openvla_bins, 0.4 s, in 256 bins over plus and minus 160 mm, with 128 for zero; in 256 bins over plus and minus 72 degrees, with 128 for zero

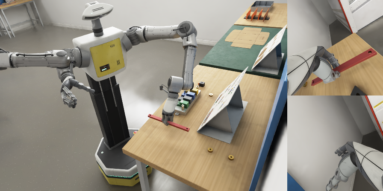R -265 -2 928, 87 43 -25, -43 41 -80, 104, tips 9 -10 133, 25 112 135, 7 113 135, -11 113 131. L 144 153 1251, 11 82 57, 41 -56 72, 13, tips 16 -35 133, 28 -64 135, 12 -66 135, -11 -44 65. Base. Camera 935, -11 -81 -57

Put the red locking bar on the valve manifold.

128 128 128 128 128 128 255 128 128 128 128 128 128 128 128 128 128 128 128 151 89 144 125 106 113 0 127 140 136 129 123 131 128 122 132 128 127 126 128 128 128
